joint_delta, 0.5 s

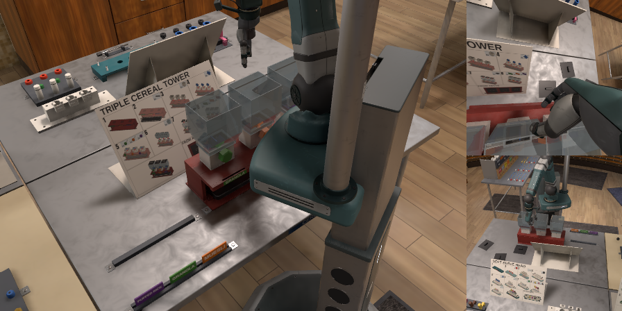R joints 38 11 120 48 25, 387 -211 1129, -27 53 -81, 36 -72 -59, 23, tips 15 20 125, 15 73 125, 6 44 75. Torso joints 763. Base. Camera -217 823 1811, 40 -63 -66, -86 -51 -4

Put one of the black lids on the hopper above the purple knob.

R552634406580790490t500504500i500496500m500500499 B500500500
